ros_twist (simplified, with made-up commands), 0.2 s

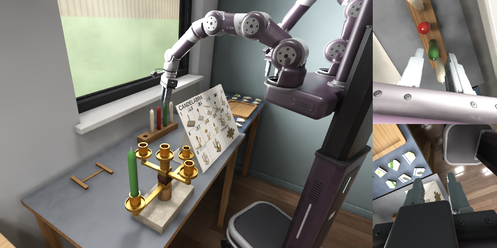R 321 -122 320, 0 -1 -100, -98 -18 0, 40. L 558 405 186, 3 17 -98, 99 -17 0, 37. Base. Camera -378 935 582, 73 -52 -44, -57 -82 5

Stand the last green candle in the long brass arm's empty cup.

right_twist: {linear: {x: 0.002, y: 0.000, z: -0.001}, angular: {x: 0.00, y: 0.00, z: 0.00}}
right_gripper: {position: 0.040}
left_twist: {linear: {x: 0.002, y: 0.001, z: -0.022}, angular: {x: 0.00, y: 0.00, z: 0.00}}
left_gripper: {position: 0.037}
cmd_vel: {linear: {x: 0.000, y: 0.000}, angular: {z: 0.00}}
